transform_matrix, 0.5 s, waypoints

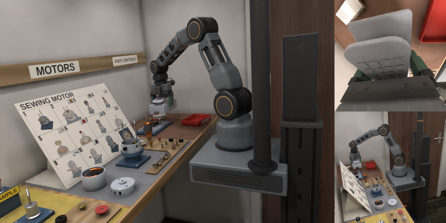R 467 -185 974, 1 0 -100, -100 -3 -1, 83. Base. Camera -159 949 1230, 46 -86 -23, -89 -45 -10
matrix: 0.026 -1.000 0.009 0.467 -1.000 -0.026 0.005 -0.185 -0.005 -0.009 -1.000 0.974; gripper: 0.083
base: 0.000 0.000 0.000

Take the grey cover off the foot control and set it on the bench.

matrix: 0.026 -1.000 0.008 0.439 -1.000 -0.026 0.001 -0.291 -0.001 -0.008 -1.000 0.945; gripper: 0.073
